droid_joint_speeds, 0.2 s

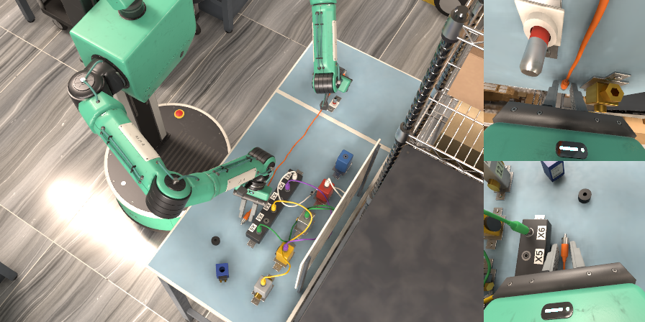R joints 93 22 -125 98 74 -89 -21, 570 -209 18, 10 -57 -82, -98 -19 1, 23. L joints 91 43 -126 97 62 -94 -29, 569 425 18, -1 71 -71, -100 0 1, 24. Torso joints 625. Base. Camera 953 -734 1759, -26 35 -90, 84 55 -3

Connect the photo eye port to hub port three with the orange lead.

[-0.01, 0.00, 0.00, -0.02, 0.00, 0.01, -0.02, 1.00, 0.00, 0.02, 0.01, 0.02, -0.01, 0.03, 0.01, 1.00, 0.000, 0.000, 0.000, 0.00]
